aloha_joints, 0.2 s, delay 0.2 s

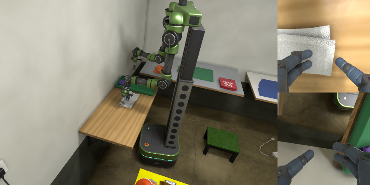R joints 34 3 88 -21 -68 -128, 427 -473 915, 2 18 -98, -17 97 17, 36, tips 0 -27 146, 12 26 147, -12 26 147. L joints -19 -6 89 -33 -81 -88, 415 149 867, -3 -13 -99, 38 92 -13, 44, tips 0 31 146, 12 -30 147, -12 -30 147. Torso joints 815. Base. Camera 178 1522 1959, 7 -82 -57, -99 -13 7
[-0.330, -0.105, 1.545, -0.574, -1.414, -1.537, 0.35, 0.000, 0.031, 0.146, 0.012, -0.030, 0.147, -0.012, -0.030, 0.147, 0.596, 0.045, 1.528, -0.365, -1.184, -2.241, 0.29, 0.000, -0.027, 0.146, 0.012, 0.026, 0.147, -0.012, 0.026, 0.147, 0.815, 0.000, 0.000, 0.000]

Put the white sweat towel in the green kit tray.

[-0.328, -0.046, 1.366, -0.580, -1.366, -1.412, 0.35, 0.000, 0.031, 0.146, 0.012, -0.030, 0.147, -0.012, -0.030, 0.147, 0.693, 0.230, 1.288, -0.379, -1.187, -2.179, 0.29, 0.000, -0.027, 0.146, 0.012, 0.026, 0.147, -0.012, 0.026, 0.146, 0.815, 0.000, 0.000, 0.000]
